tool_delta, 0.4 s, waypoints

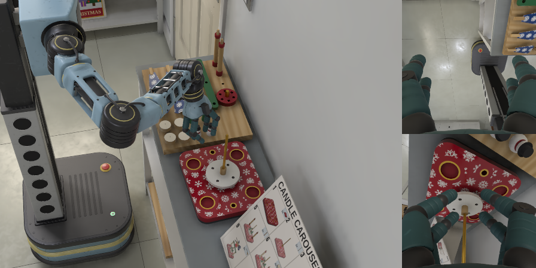R 56 1338 1148, 24 94 -24, 73 -1 68, 30, tips 19 -23 131, 19 23 131, -19 23 131, -19 -23 130. L -113 1155 1722, 0 100 0, 23 0 -97, 112, tips 19 66 131, 19 -66 131, -19 -66 131, -19 66 131. Base. Camera 1475, 3 76 65, 100 -4 0

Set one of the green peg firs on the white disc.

R645574479500515498499t500500500i500500500m500500500r500500500 L501499500500500500500 B500500500
